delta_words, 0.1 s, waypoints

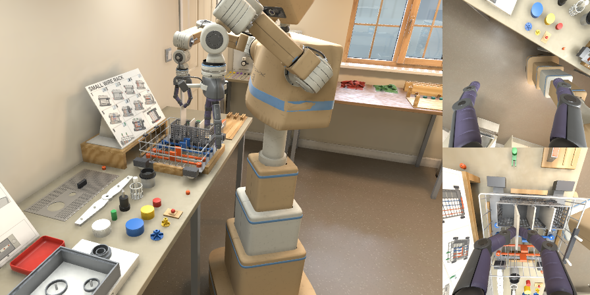R -171 500 1520, 1 100 0, 96 -1 -29, 0, tips 0 -6 145, 0 9 146. L -12 328 781, 0 100 0, -22 0 98, 126, tips 0 75 146, 0 -74 147. Base. Camera 725, 1 43 90, 100 -3 0

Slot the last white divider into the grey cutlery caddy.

R left 1 down 10 tipaway 0t500509496i500485493 L right 0 B500500501
